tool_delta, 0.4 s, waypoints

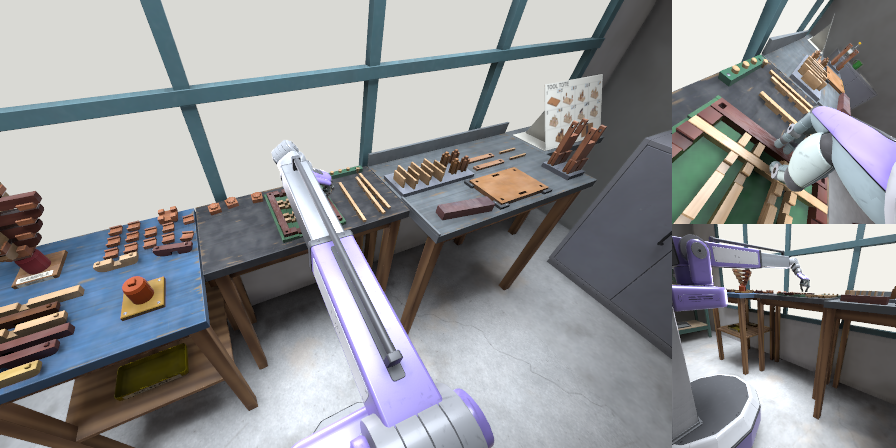R -56 618 815, 0 100 0, 91 0 40, 19, tips 15 30 122, 24 64 123, 6 65 123, -8 31 78, -18 32 70. Base. Camera 1487, 0 68 73, 100 0 0

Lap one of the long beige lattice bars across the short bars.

R499501510500500500501t500499500i500500500m500500500r500500499l500500500 B500500500
